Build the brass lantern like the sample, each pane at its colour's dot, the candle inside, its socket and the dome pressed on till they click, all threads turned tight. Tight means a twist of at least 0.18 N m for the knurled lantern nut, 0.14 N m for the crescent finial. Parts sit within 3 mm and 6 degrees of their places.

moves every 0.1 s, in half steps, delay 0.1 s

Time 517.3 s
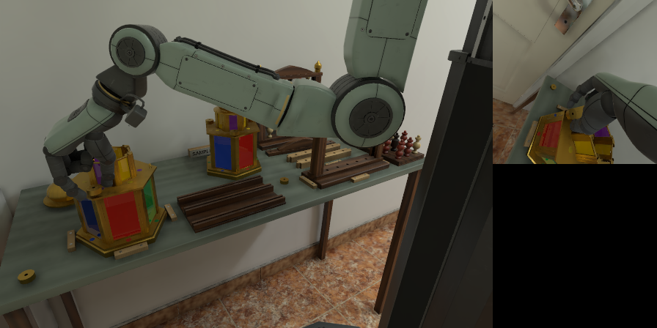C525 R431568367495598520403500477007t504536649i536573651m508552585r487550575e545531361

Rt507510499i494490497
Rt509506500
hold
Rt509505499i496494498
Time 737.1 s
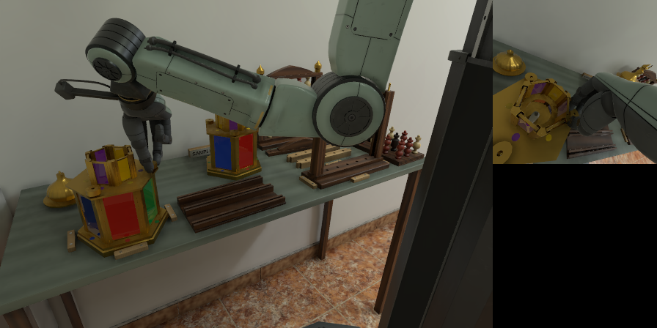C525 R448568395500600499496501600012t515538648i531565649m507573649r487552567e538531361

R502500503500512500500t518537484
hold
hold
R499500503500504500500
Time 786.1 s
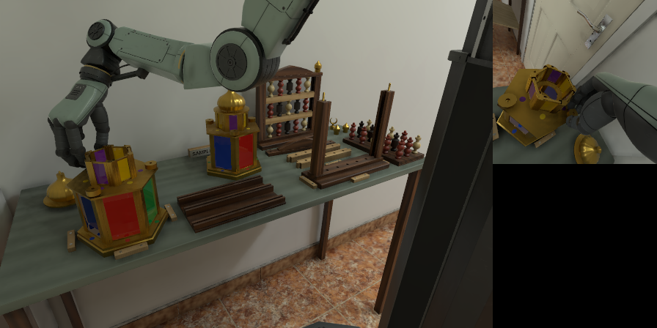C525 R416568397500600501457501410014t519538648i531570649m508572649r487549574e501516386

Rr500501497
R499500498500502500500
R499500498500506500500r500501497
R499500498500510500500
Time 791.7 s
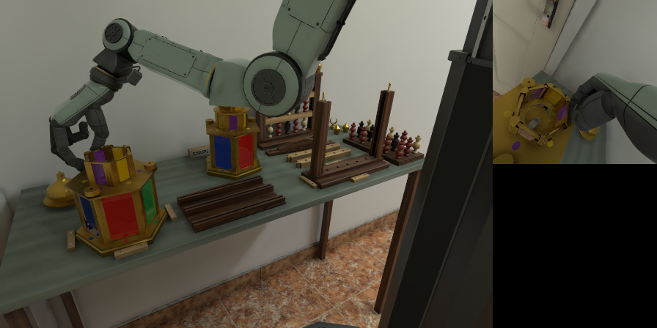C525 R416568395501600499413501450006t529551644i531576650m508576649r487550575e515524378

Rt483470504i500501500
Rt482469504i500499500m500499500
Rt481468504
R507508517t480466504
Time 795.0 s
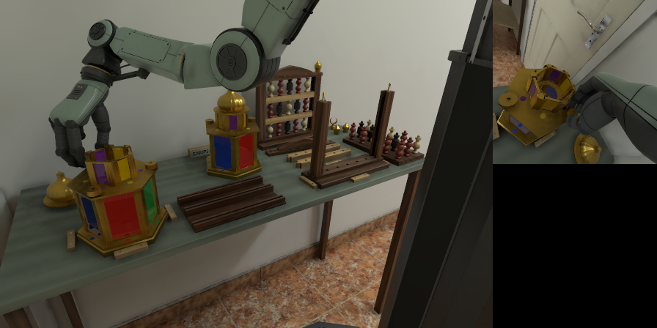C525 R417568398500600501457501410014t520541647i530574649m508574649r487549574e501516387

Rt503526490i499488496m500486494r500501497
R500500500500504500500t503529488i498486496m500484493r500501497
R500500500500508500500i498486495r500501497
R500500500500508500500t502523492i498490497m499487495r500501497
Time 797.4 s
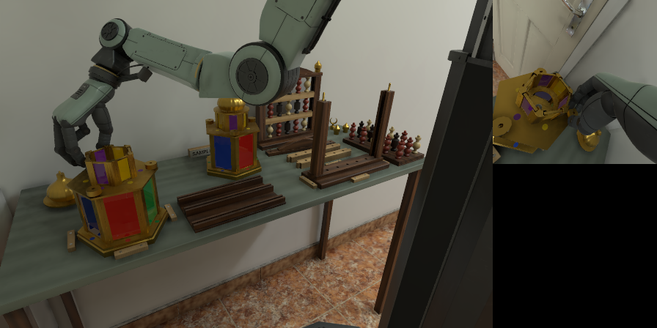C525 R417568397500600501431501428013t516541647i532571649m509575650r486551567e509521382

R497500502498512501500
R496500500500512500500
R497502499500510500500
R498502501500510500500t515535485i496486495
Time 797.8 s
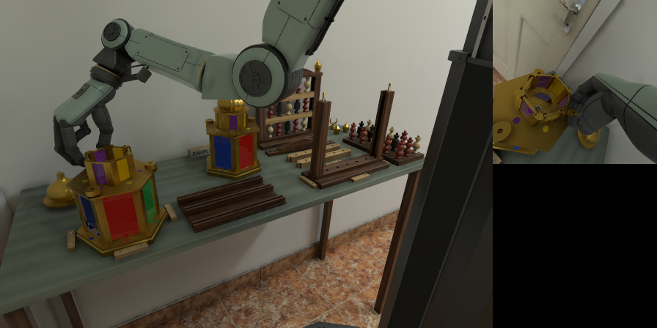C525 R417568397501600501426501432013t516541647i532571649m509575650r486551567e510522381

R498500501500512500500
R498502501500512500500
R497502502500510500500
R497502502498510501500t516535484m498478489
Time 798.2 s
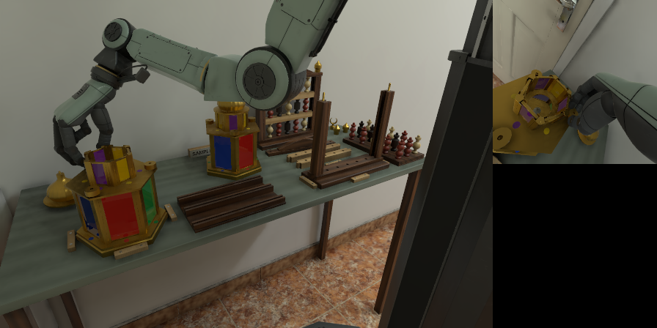C525 R417568397501600501422501437014t516540648i531571649m509575650r486551567e512523380

R498502501498512501500
R499502503500512500500
R499502503500512500500
R498502501500512500500t517535484
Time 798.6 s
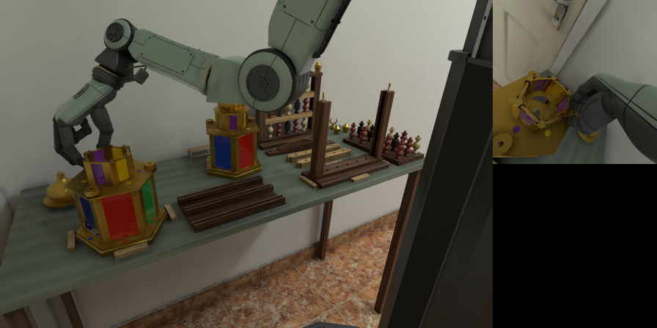C525 R417568397501600501419501442014t517541648i531571649m508575650r486551567e513523379

R497502502500510500500
R498502504500510500500
R500502507501512502500t494525488i498486494m499480491
R502500508501512502500t491515493m499482492
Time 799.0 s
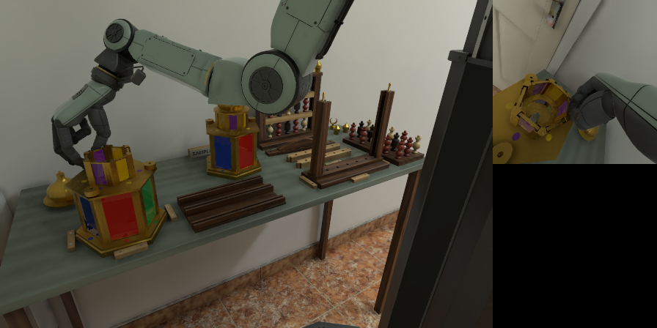C525 R416568396501600500415501447000t534558641i530569649m508572649r486551567e514524378

R503500510500510500500
R504500511t491516492m498482492
R504500511502504499500t491517492i497485494
hold
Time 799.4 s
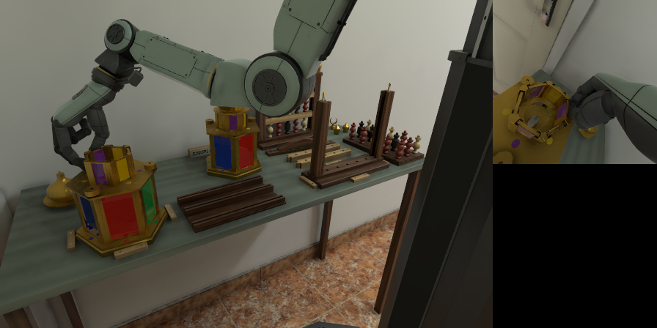C525 R416568396501600500412501452000t534558642i531569648m508571649r486551567e515524378

Ri497484494m499481491
Rt491517492
hold
R501500502500500500500
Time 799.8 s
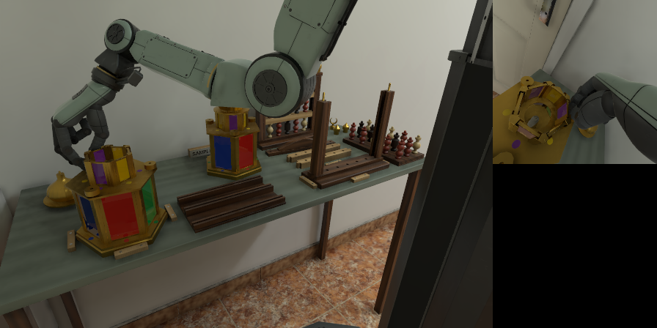C525 R416568396501600500412501452000t533558642i530569649m508571650r486551567e516525377

Rt491518491
Ri498483494m499481491
hold
R501500502500500500500t492519490m498481491
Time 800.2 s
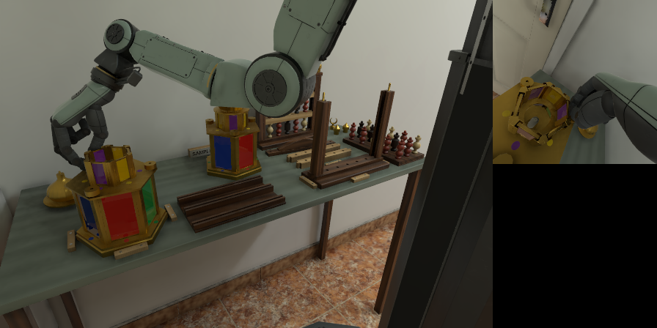C525 R416568396501600500412501452000t533558643i530569649m509570650r486551567e515525377

Rt492520490i497483493
R504500502m497482491
hold
Rt493517490i498483493
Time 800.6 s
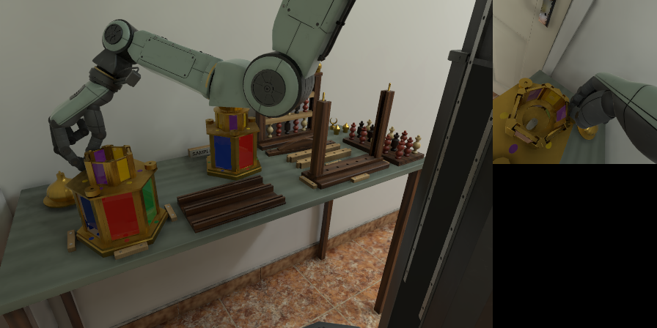C525 R415568395501600499412500452000t531559643i529569650m507565649r486551567e515524377

hold
Rt496516490i498484494
Rt495510492i498487495m502488493r501500501
Rt491493500i500499499m502499498r501498506
Rt489475504i501510501m502511500r500499506
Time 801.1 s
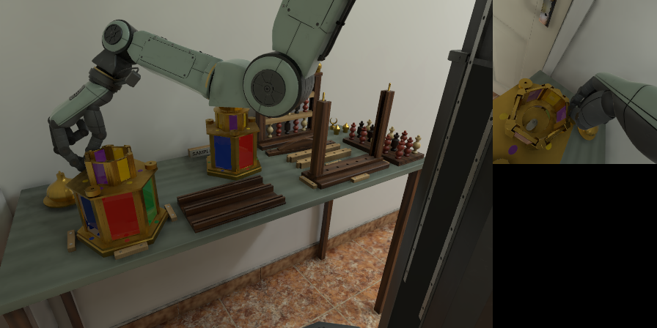C525 R415568395501600499412500452000t530558641i529569650m506564649r486551568e515524377

Rt489471505i502514502m501515501r500497509
Rt489471507i501511502m502514502r500499507
Rt488473506i501504500m501507501r500499506
Rt486473507m500501500
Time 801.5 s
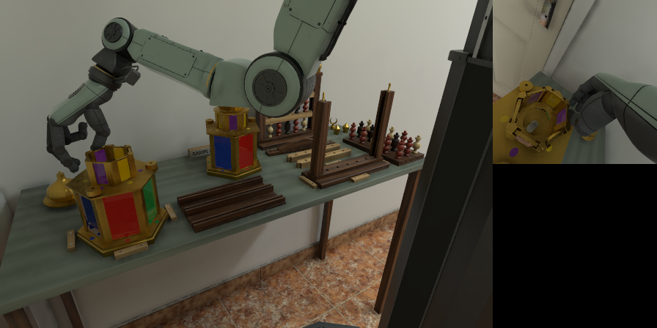C525 R415567394500600499412500452014t528548642i531582652m508579650r487548578e515524377

Rt484470507i500499499r500500501
R508508514t483471507i500499500
Rt482472506i500499500
Rt482471505i500499500
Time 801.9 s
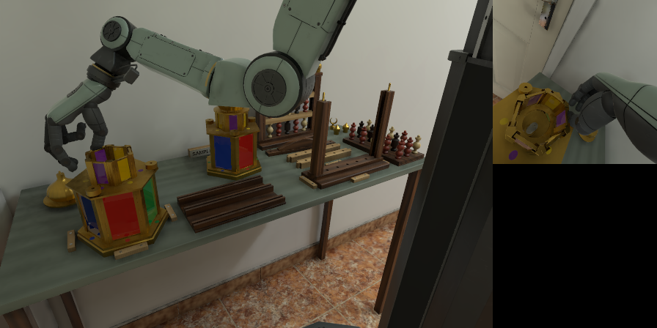C525 R415566393500600499412500452016t526546645i531581651m508579650r486548580e515524377

Rt481470504
Rt480469503i500499499
Rt479467503
Rt478466503i500499499
Rt477464503i500499500
Rt476462502i500501500m500501500
R508514526503496498500t476460501
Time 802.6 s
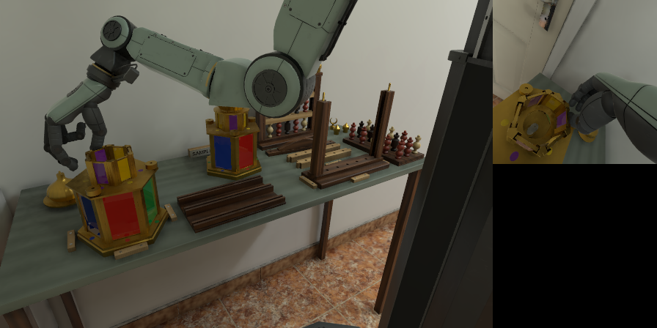C525 R415566393500600499412499452015t524545646i531579650m508579650r486548580e515524377

R512512532504490500500t475458501
R513510534504484500500t475456500
R511506531503476498500t474454500
R507506528503474498500t473453499
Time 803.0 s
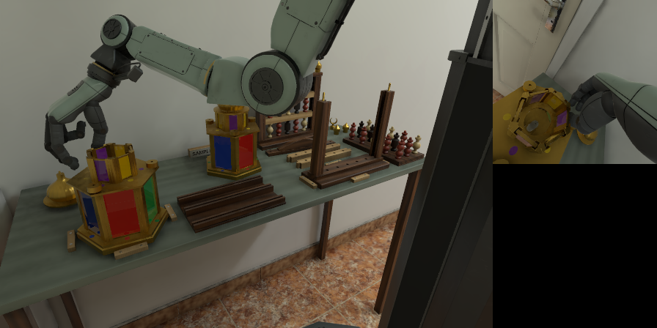C525 R415566394500600500417500444017t523544646i531581650m508580650r486548580e514524378

R507506524502474499500
R507508521502478499500t479457499
R506508519502484499500t482459498
R506506519502486499500t485460499
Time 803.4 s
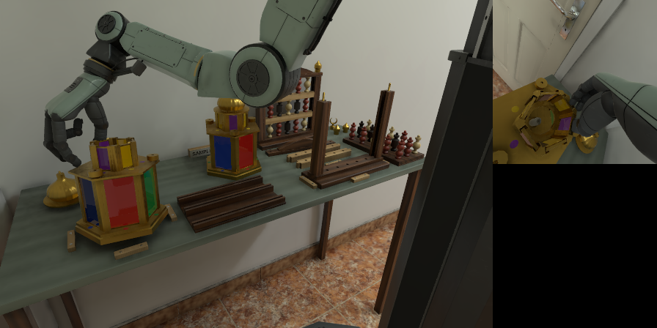C525 R415564395500600500428500430025t514536647i531581650m508580650r486548580e509521381

R505506520503488501500t487461499
R505504520503486501500t489463499
R506504519502482499500t490464499
R507504517502480499500t492467499
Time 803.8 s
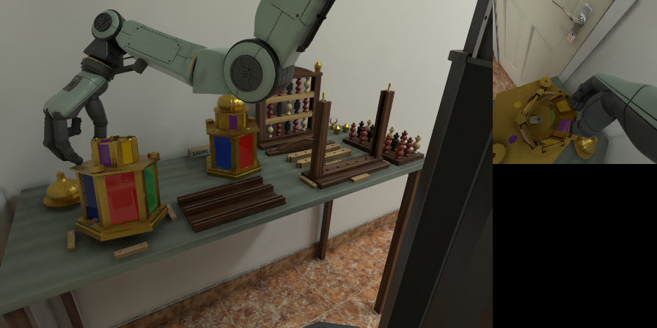C525 R415564395500600500437500422029t514531648i530579649m508580650r486548580e507520383

R505504516502480499500t502500500i500497500m500495499r500500498
R505502513502484499500t509529494i499490498m500489496r500500496
R501496502502488499500t513554487i498484495m499484493
R500498496502492499500t505500500i500505501m500506502r500500502
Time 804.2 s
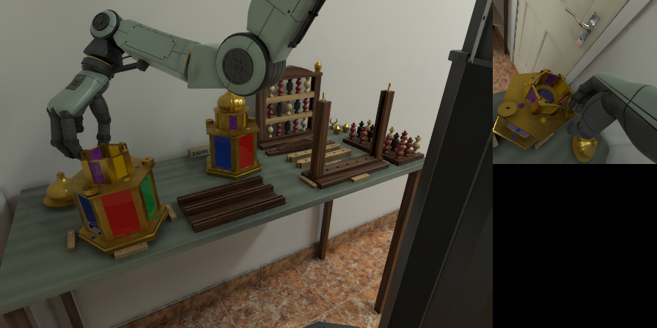C525 R416564398500600501447501415016t517538647i530572648m508572647r486548577e503518385

Rt501484505i501511503
Rt499480506m501511504
Rm500503501
R501500502t500499500m500501500
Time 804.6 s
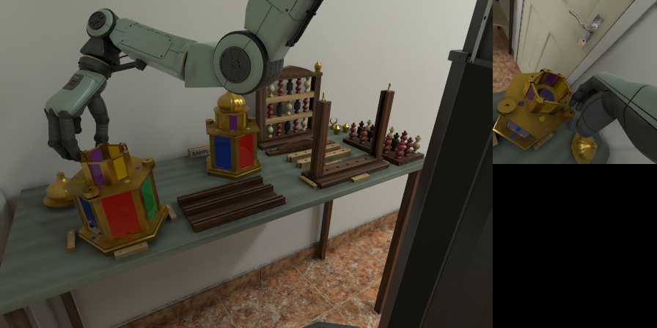C525 R416563397500600501450501414029t520532648i530580650m508580650r486548580e502517386

hold
hold
hold
hold
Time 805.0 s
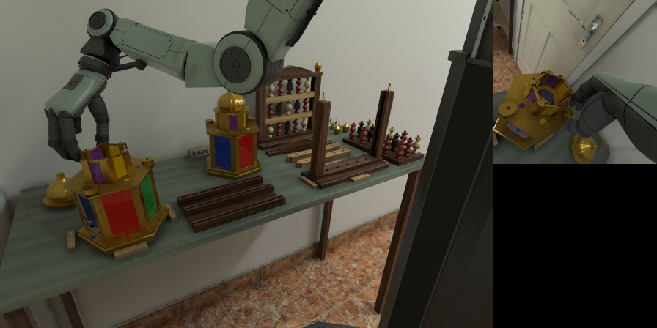C525 R416563397500600501450501414030t520532648i530580650m508581650r486548580e502517385

hold
hold
hold
hold
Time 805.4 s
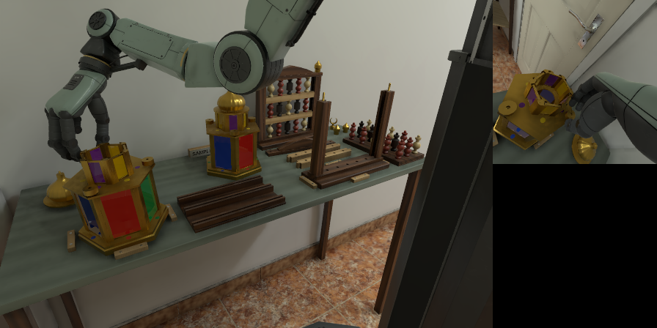C525 R416563397500600501450501414030t520532648i530580650m508581650r486548580e502517385

hold
hold
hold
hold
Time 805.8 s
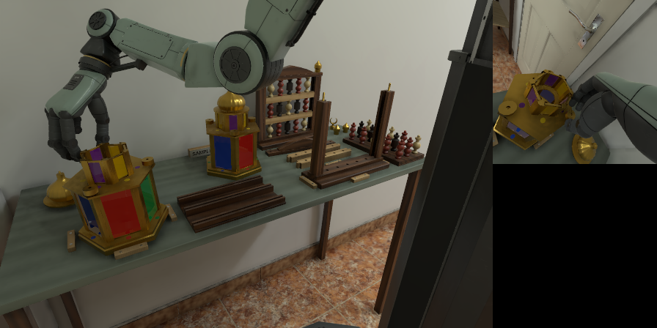C525 R416563397500600501450501414030t520532648i530580650m508581650r486548580e502517385

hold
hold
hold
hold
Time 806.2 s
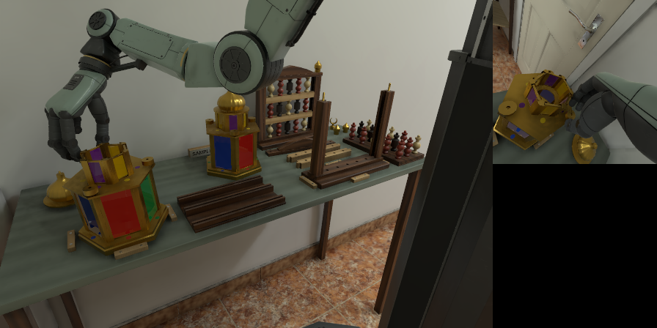C525 R416563397500600501450501414030t520532648i530580650m508581650r486548580e502517385

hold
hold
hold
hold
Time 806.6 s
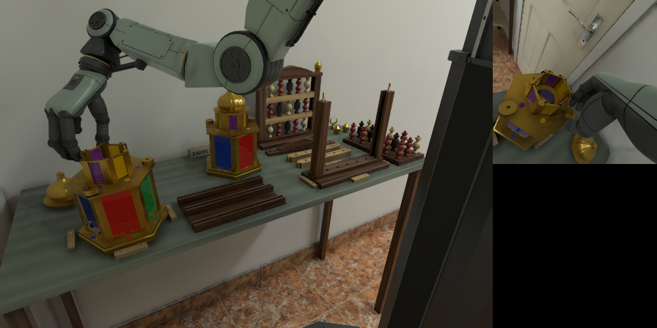C525 R416563397500600501450501414030t520532648i530580650m508581650r486548580e502517385

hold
R500492500t500498500i500502500m500502500
R500482500t500495500i500506500m500505500
R500474500t500491500i500509500m500508500
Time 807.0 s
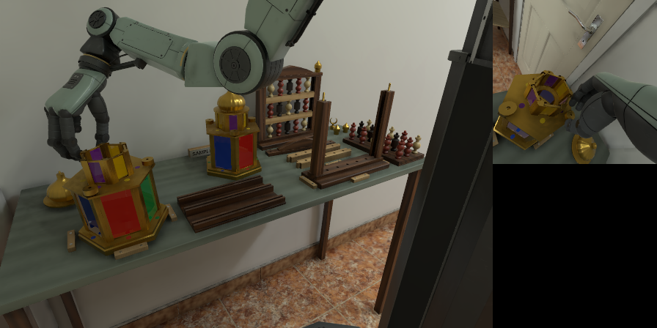C525 R416562397500600501450501414032t520531648i530581650m508582650r486548580e502517386

R500470500t500489500i500510500m500510500
R500468496t500489500i500511500m500511500
R503470489t500489500i500511500m500511500
R517476481501502497500t500489500i500511500m500511500
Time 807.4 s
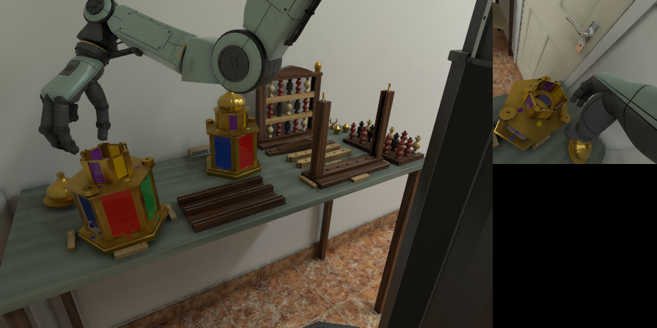C525 R416556396500600501450501414057t519518648i530594650m508595650r486548580e501516386

R532480475500504496500t500489500i500511500m500511500
R535482473500506496500t500489500i500511500m500511500
R534484476500504496500t500489500i500511500m500511500
R532488479501504497500t500488500i500510500m500511500
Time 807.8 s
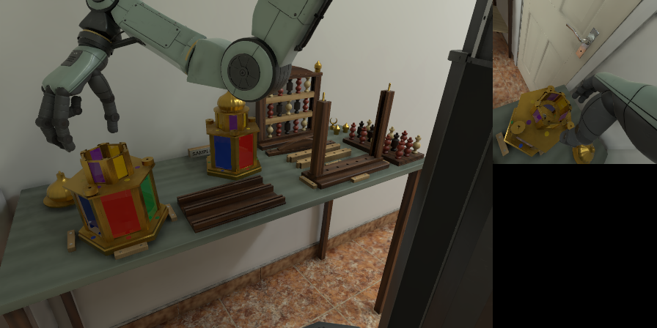C525 R423551391502600502447503415085t519504649i531609650m508609650r486548580e505519383

R528490481501504497500t500488500i500510500m500511500
R525494483500502496500i500507500
R521498488500502496500
R514506492
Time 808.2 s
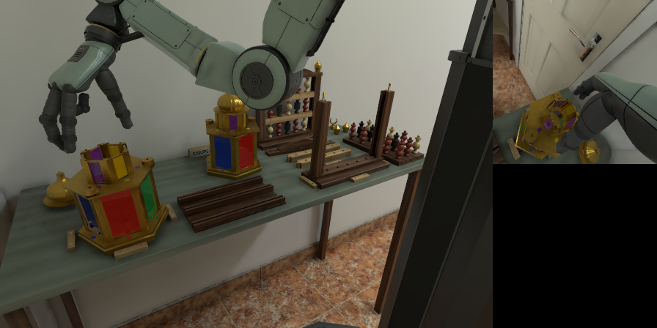C525 R429549387505600502445505417111t519491649i531621650m508621650r486548580e510522380

R507510496
R502508499
hold
hold
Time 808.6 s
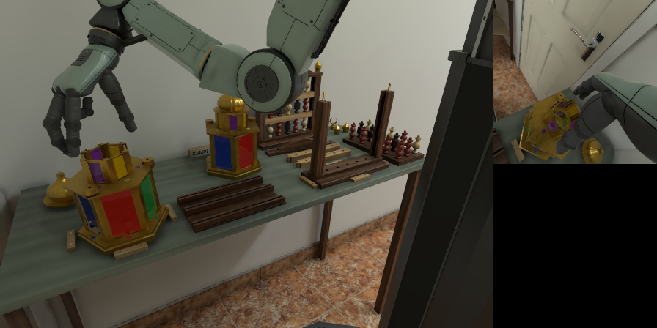C525 R430551386505600502445505417112t519491649i531621650m508621650r486548580e512523379

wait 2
R500512500
R500526500
R500536500
R500536500
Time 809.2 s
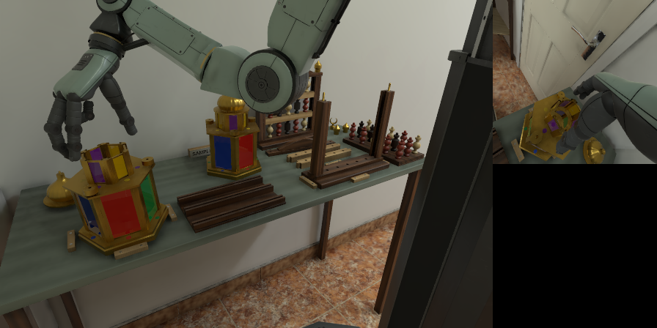C525 R430553387505600502445505417112t519491649i531621650m508621650r486548580e513523378

R500530500
R500520500
R500510500
hold
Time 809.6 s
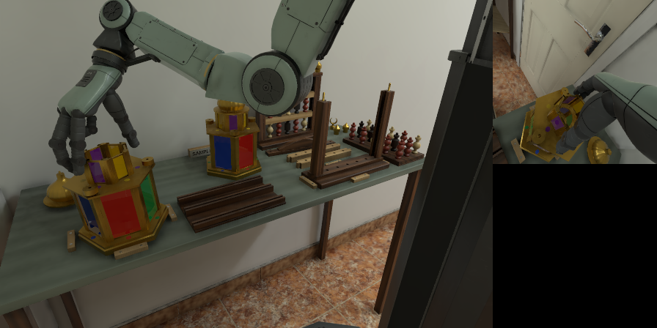C525 R430560387506600502445505417112t519491649i531621650m508621650r486548580e514524377

hold
Rt500502500m500498500
Rt500505500i500496500m500495500
Rt500505500
Rt500504500m500495500
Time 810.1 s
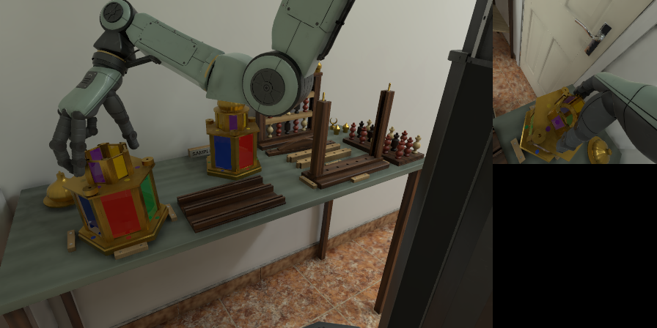C525 R430560387505600502445505417107t519493649i531620651m508619650r486548580e514524377

Rt500505500i500497499m500495500
Rt500505500m500495500
Rt500504500i500496500m500495500
Rt500504500i500495500m500495500
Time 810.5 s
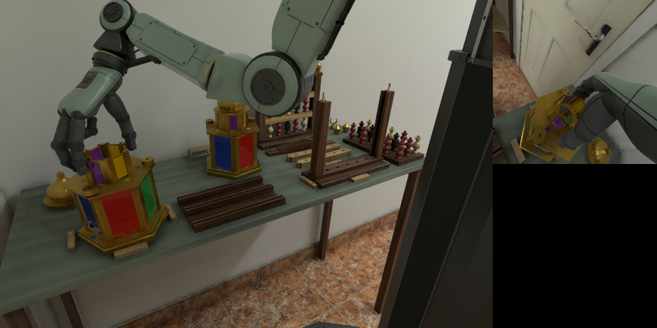C525 R430560387505600502445505417095t519500649i530615650m508613650r486548580e515524377

Rt500504500i500494500m500501500
Rt500506501i500497501m500497500
Rt501519500i500492501m500491499r500500497
Rt501532498i499485501m500483498r500500496
Rt501536497i499482500m500482498
